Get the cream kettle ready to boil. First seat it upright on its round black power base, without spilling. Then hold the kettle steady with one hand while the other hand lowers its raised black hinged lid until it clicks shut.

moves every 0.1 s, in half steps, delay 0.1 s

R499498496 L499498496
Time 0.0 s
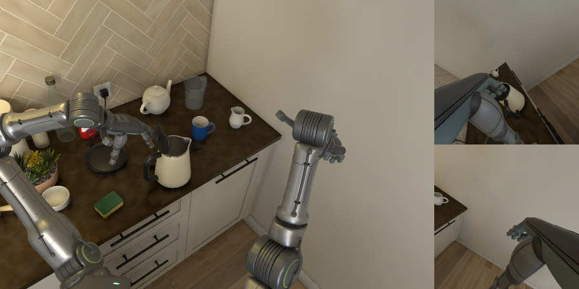C547 R583675408500600500577500563114t518487647i525624648m505625649r485625645l467623622e551685336 L451708435500600500423500437114t518513647i525376648m505376649r485375645l467377622e353689413

R499496496 L499496496
R498490494e496490501 L499490496e502492503
R498482494e498484501 L499480496e503484505
R498470494e499474503 L499468496e503474508
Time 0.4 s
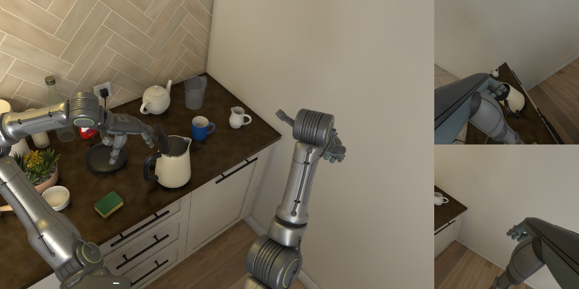C547 R583675408500600500577500563114t518487647i525624648m505625649r485625645l467623622e551684335 L451708435500600500423500437114t518513647i525376648m505376649r485375645l467377622e353689413

R499460496e498460501 L501458497e503464508
R499450496e496448501 L501448497e502452503
R499440496e491436497 L499438496e501438494
R498430494e483422492 L499430496e501426483
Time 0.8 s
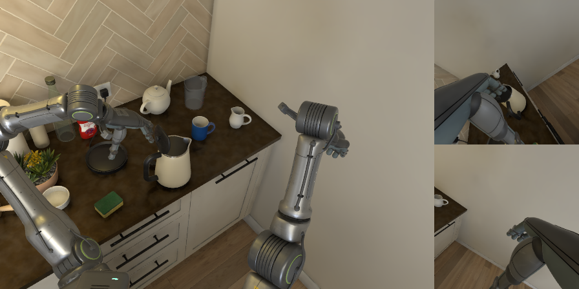C547 R583668408500600500577500563114t518487647i525624648m505625649r485625645l467623622e551678335 L452701435500600500423500437114t518513647i525376648m505376649r485375645l467377622e353683413

R498430494e483422492 L499430496e502428484
R498434494e488430496 L499434496e503436493
R499440496e496440501 L499440496e502444503
R501440497e496438501 L501440497e502442503
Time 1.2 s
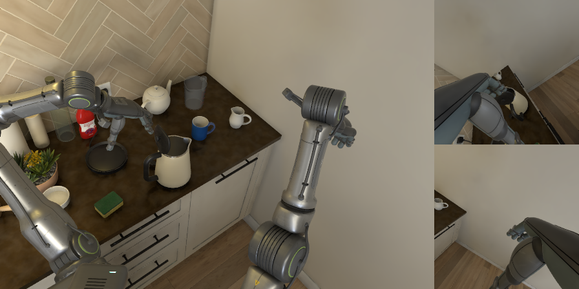C547 R583657407500600500577500563114t518487647i525624648m505625649r485625645l467623622e549666334 L451690435500600500423500437114t518513647i525376648m505376649r485375645l467377622e353671410

R501440497e496438501 L501438497e502442503
R498438494e496438501 L501436497e501440502
R499438491e496438501 L499436496e502440503
R500442493e498444501 L499440496e502446506
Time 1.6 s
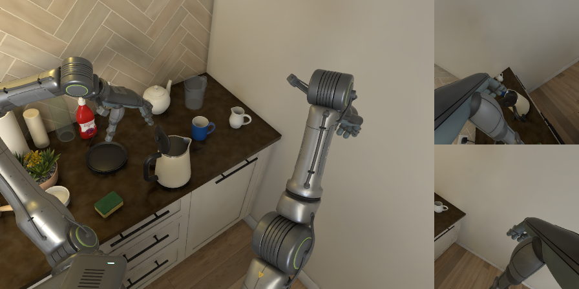C547 R583649408500600500577500563114t518487647i525624648m505625649r485625645l467623622e549657334 L452682435500600500423500437114t518513647i525376648m505376649r485375645l467377622e353662410

R501442494e496440501 L499440496e502444503
R499444496e498444501 L499442496e503448508
R499442496e496440501 L501440497e502444503
R498442494e498444501 L499442496e503446508
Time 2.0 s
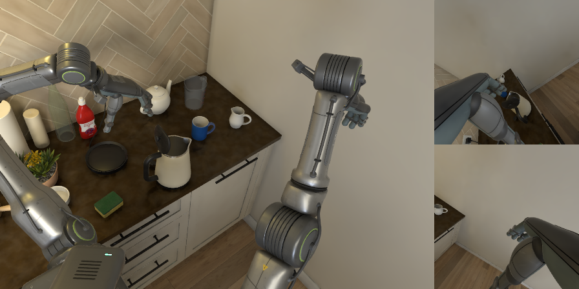C547 R583638408500600500577500563114t518487647i525624648m505625649r485625645l467623622e549647334 L452671435500600500423500437114t518513647i525376648m505376649r485375645l467377622e353652410

R498442494e497442502 L499440496e502444506
R498440494e497440502 L499440496e502444506
R498440494e496440501 L499440496e502444506
R498440494e496440501 L499440496e503444505
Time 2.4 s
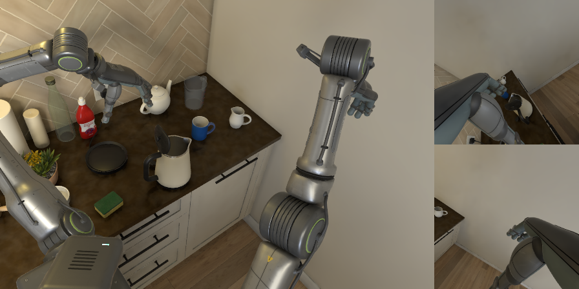C547 R583629408500600500577500563114t518487647i525624648m505625649r485625645l467623622e550638335 L452662435500600500423500437114t518513647i525376648m505376649r485375645l467377622e353643410

R498440494e493436500 L499438496e503442501
R498442494e494438499 L499438496e501442502
R498440494e494438499 L499438496e503442501
R500442493e498442501 L499440496e502446506
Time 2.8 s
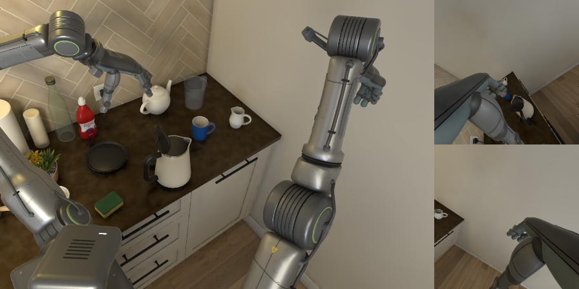C547 R583619408500600500577500563114t518487647i525624648m505625649r485625645l467623622e549629334 L452652435500600500423500437114t518513647i525376648m505376649r485375645l467377622e353634410

R500442493e498442501 L499442496e502446506
R501444494e498444501 L499444496e503448508
R499444496e496442501 L499442496e502446506
R498446494e499448503 L499444496e502450511
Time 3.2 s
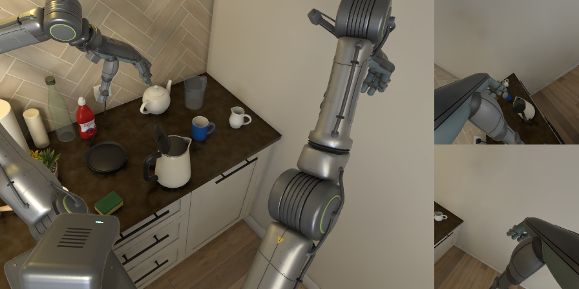C547 R583610408500600500577500563114t518487647i525624648m505625649r485625645l467623622e550620335 L452643435500600500423500437114t518513647i525376648m505376649r485375645l467377622e353625410

R498452494e507458507 L499450496e503460522
R498462494e508470509 L499460496e502470525
R499474496e503478505 L499472496e503480519
R499486496
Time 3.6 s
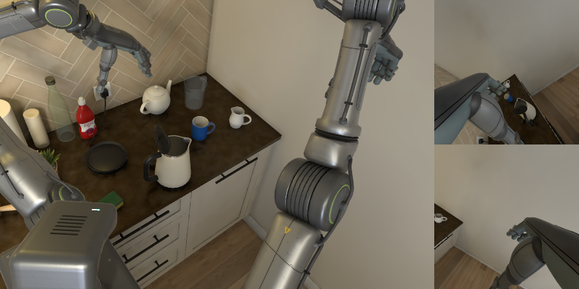C547 R583603408500600500577500563114t518487647i525624648m505625649r485625645l467623622e551613335 L451635435500600500423500437114t518513647i525376648m505376649r485375645l467377622e353617412

hold
hold
hold
hold
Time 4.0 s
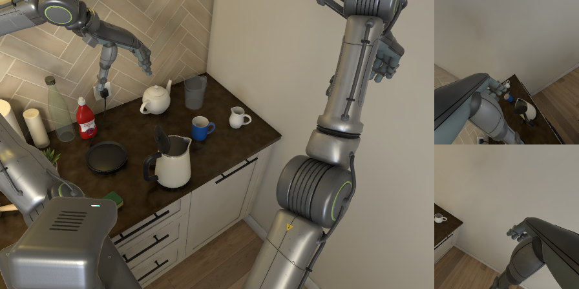C547 R583602408500600500577500563114t518487647i525624648m505625649r485625645l467623622e551611336 L452635435500600500423500437114t518513647i525376648m505376649r485375645l467377622e353616413

hold
hold
Lt504498501i500498499
Lt536475502i501488495m500491499r500497499
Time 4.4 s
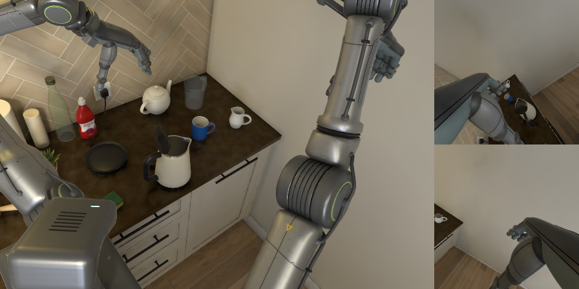C547 R583602408500600500577500563114t518487647i525624648m505625649r485625645l467623622e551611335 L451634435500600500423500437114t518513647i525376648m505376649r485375645l467377622e353616413

Lt565440488i504470483m500478496r499486495l498496497
L499496496t563409464i505462476m500461486r497476490l493488492
Lt521399446i505467474m500456476r495466481l488479482
Lt482421452i503483484m501475485r495469478l488479480
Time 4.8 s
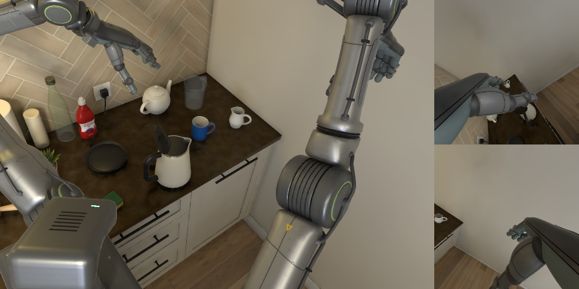C547 R583602408500600500577500563114t518487647i525624648m505625649r485625645l467623622e551611335 L451634435500600500423500437076t593437625i529344630m505342640r483355637l462370618e353616413

Lt478461475i502493492m501487490r497481484l493489488
Lt487489494i501500499m500494494r500498498l497497496
Lt497499500i499513507m500505504r501507506l499499499
Lt501502503i497541511m500535517r502525515l501509507
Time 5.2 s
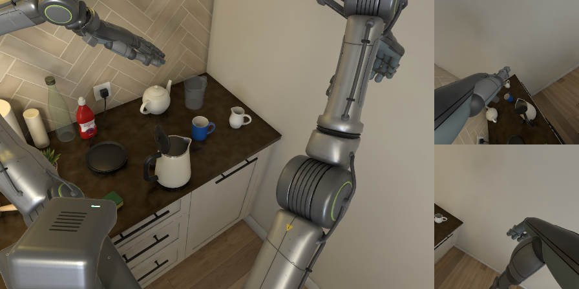C547 R583602408500600500577500563114t518487647i525624648m505625649r485625645l467623622e551611335 L452634435500600500423500437033t572380589i531337625m505321624r480333621l453357605e353616413

Lt504505504i497556504m500562514r503549513l505531514
Lt505506505i498549491m500560498r503557501l508551508
Lm500539491r502544491l507545496
Lr501521493l503525492
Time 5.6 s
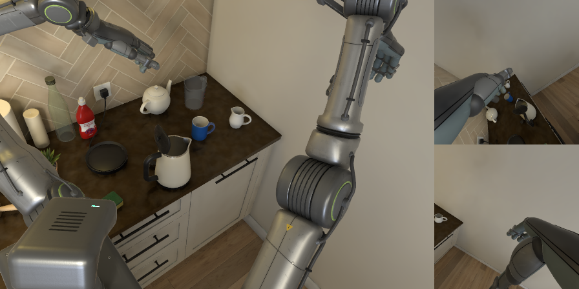C547 R583602408500600500577500563114t518487647i525624648m505625649r485625645l467623622e551611335 L451634435500600500423500437000t576385594i528400628m505389636r483392632l460401617e353616413

Lm500507498r501508496
Lr501503498l501505497
hold
L503502498500502500500r500501500
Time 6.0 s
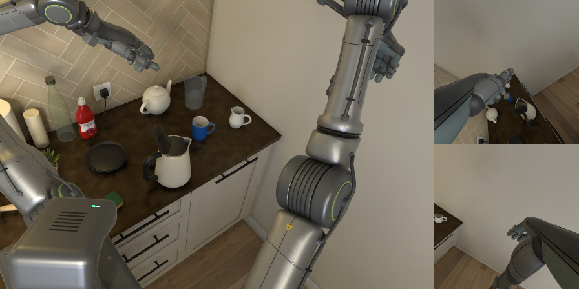C547 R583602408500600500577500563114t518487647i525624648m505625649r485625645l467623622e551611335 L452634435500600500423500437000t577386595i528404625m505400632r485406626l462417609e353616413

L512508504500504500500
L522518512501508497500
L534528519499512496500
L544540526498516494500
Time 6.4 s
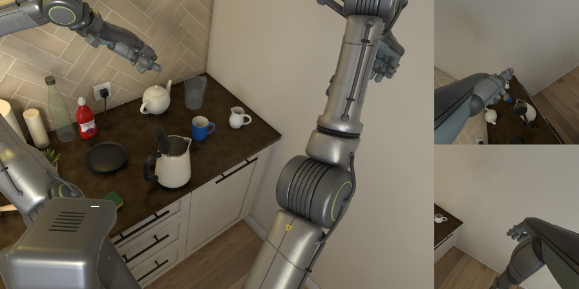C547 R583602408500600500577500563114t518487647i525624648m505625649r485625645l467623622e551611335 L454636436500600500421500439000t577386595i528404625m505400632r484407626l462418609e354615413

L553552532500520493500
L562562536499524491500
L567572537500526488500
L570582538497526485500
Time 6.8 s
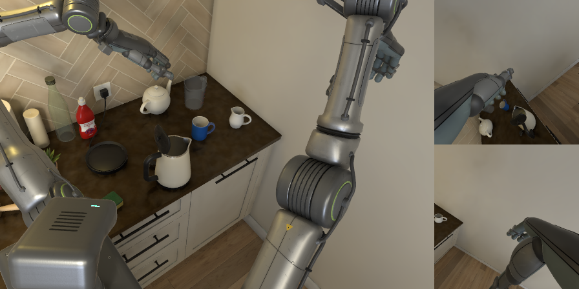C547 R583602408500600500577500563114t518487647i525624648m505625649r485625645l467623622e551611335 L461644441503600498415502447000t577386595i528404625m505400632r484407626l462418609e357620421

L572592536498528482500
L572600534498528479500e525594582
L570606530499528477500e521596572
L567608525498526475500e516602561
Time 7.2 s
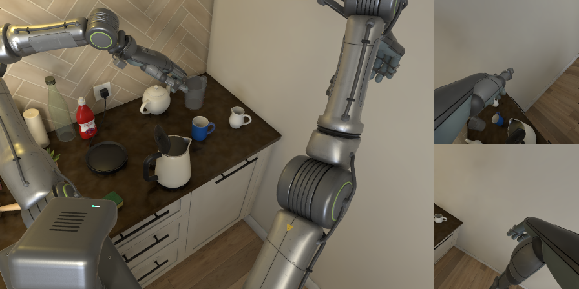C547 R583602408500600500577500563114t518487647i525624648m505625649r485625645l467623622e551611335 L475660448512599495408509462000t577386595i528404625m505400632r484407626l462418609e361630432

L561608520498522472500
L553606515500520471500
L545604511500518471500
L538598506500516471500
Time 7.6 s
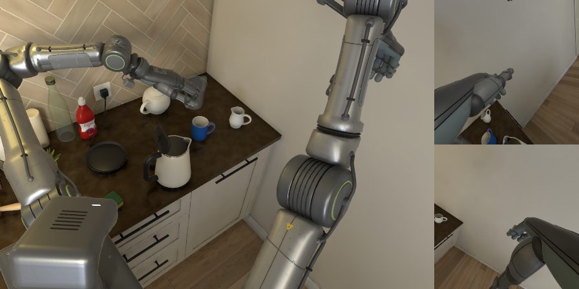C547 R583602408500600500577500563114t518487647i525624648m505625649r485625645l467623622e552611335 L485678452525596491406522474000t577386595i528404625m505400632r484407626l462418609e364644440

L530592502500512471500
L522584500500508474500
L515574497501506476500
L511562495501504480500
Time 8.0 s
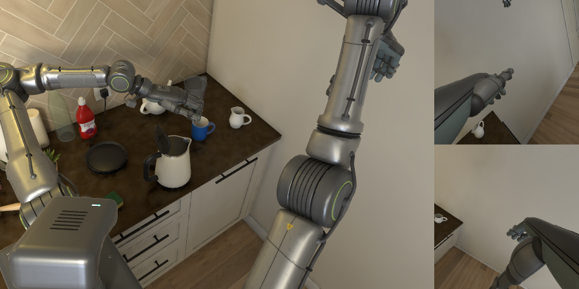C547 R583602408500600500577500563114t518487647i525624648m505625649r485625645l467623622e552611335 L491691453537592488408534480000t577386595i528404625m505400632r484407626l462418609e363660444

L508550495502504482500
L504540495502502484500
L501530494
L499518496500500493500
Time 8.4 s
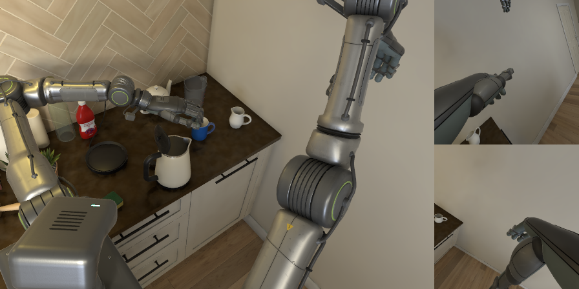C547 R583602408500600500577500563114t518487647i525624648m505625649r485625645l467623622e552611335 L493701453547587488413545482000t577386595i528404625m505400632r484407626l462418609e361671444

L499508496
hold
hold
hold
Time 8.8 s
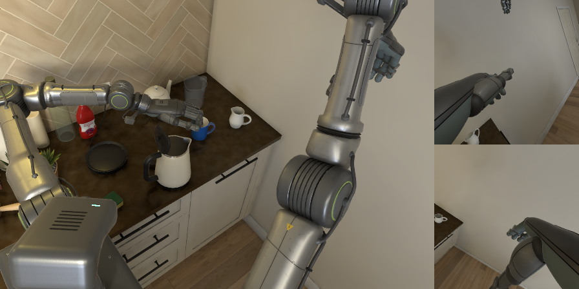C547 R583602408500600500577500563114t518487647i525624648m505625649r485625645l467623622e552611335 L494703453549586488414547482000t577386595i528404625m505400632r484407626l462418609e361674444

hold
hold
L497496492
L496494491
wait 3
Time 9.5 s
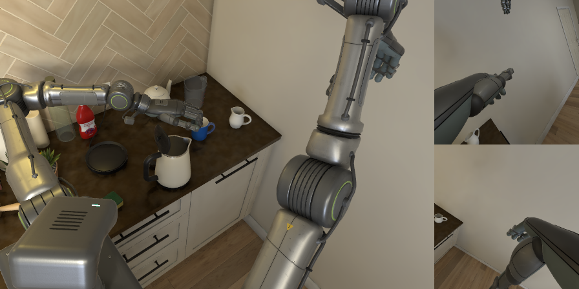C547 R583602408500600500577500563114t518487647i525624648m505625649r485625645l467623622e552611335 L493703452550586487414547482000t577386595i528404625m505400632r484407626l462418609e360673444

hold
L503508501501498487500
L505518504501496476500
L503530508501490458500
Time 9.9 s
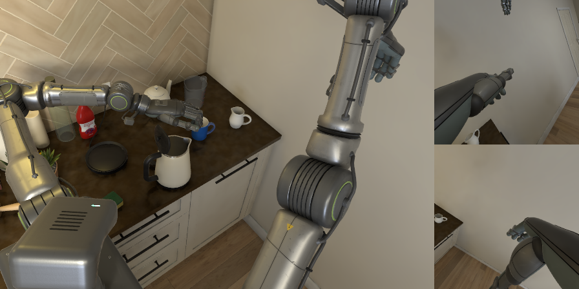C547 R583602408500600500577500563114t518487647i525624648m505625649r485625645l467623622e552611335 L494703453552585488415550482000t577386595i528404625m505400632r484407626l462418609e360673444

L495538511503484446500
L478540514504476437500
L463538517504470433500
L444534517504462433500
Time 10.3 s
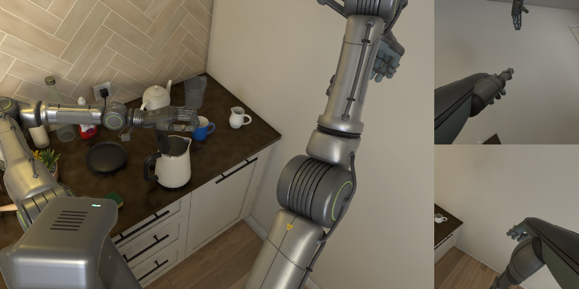C547 R583602408500600500577500563114t518487647i525624648m505625649r485625645l467623622e551611335 L495708455572569492431569477000t577386595i528404625m505400632r484407626l462418609e355687439

L429532516502456434500
L413530514498450439500
L402530514493446442500
L393534513488444446500
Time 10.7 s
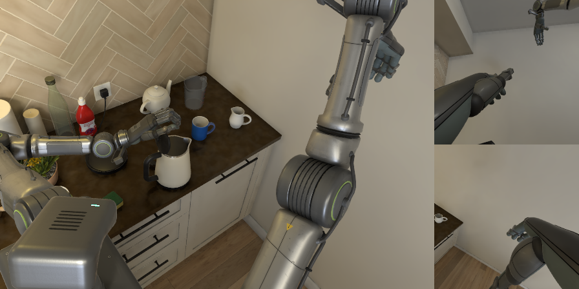C547 R583602408500600500577500563114t518487647i525624648m505625649r485625645l467623622e552611335 L485712459592538512467588466000t577386595i528404625m505400632r484407626l462418609e346709425

L391542512480444448500
L392558511470446450500
L400574508459452453500
L412590505451460455500
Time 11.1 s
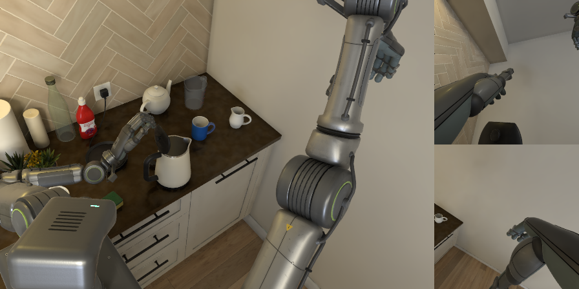C547 R583602408500600500577500563114t518487647i525624648m505625649r485625645l467623622e552611335 L468717463592514538506588453000t577386595i528404625m505400632r484407626l462418609e341729404

L426602503445466457500
L440610499441472455500
L453612495440476453500
L465614490439480451500
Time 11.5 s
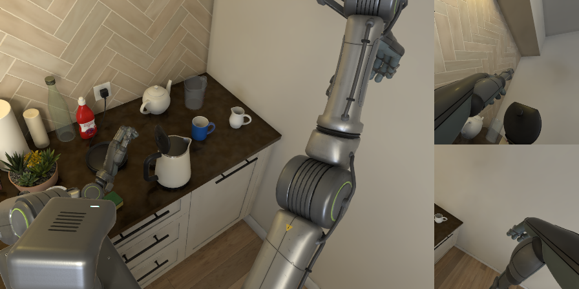C547 R583602408500600500577500563114t518487647i525624648m505625649r485625645l467623622e551611335 L453735466583505555541562433000t577386595i528404625m505400632r484407626l462418609e345747382

L476612485442484452500
L485606481445486453500
L493598478451488455500
L500580478459490463500
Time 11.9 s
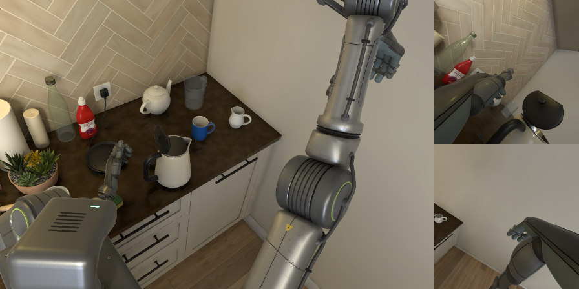C547 R583602408500600500577500563114t518487647i525624648m505625649r485625645l467623622e551611335 L449753464579502562559524423000t577386595i528404625m505400632r484407626l462418609e353760365

L504562481469494470500
L505536485481496482500
L503518491
L501504494496500498500
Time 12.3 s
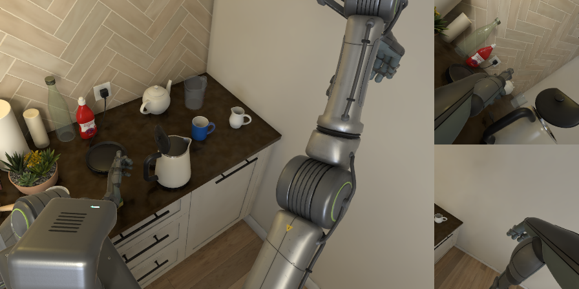C547 R583602408500600500577500563114t518487647i525624648m505625649r485625645l467623622e551611335 L449762462576500564564502424000t577386595i528404625m505400632r484407626l462418609e361765355

hold
hold
hold
L512500514
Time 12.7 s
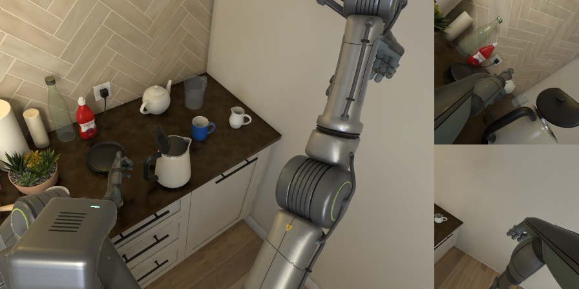C547 R583602408500600500577500563114t518487647i525624648m505625649r485625645l467623622e551611336 L450763462576500565565500424000t577386595i528404625m505400632r484407626l462418609e361766355

L525504531
L541508552
L552510561
L563508556
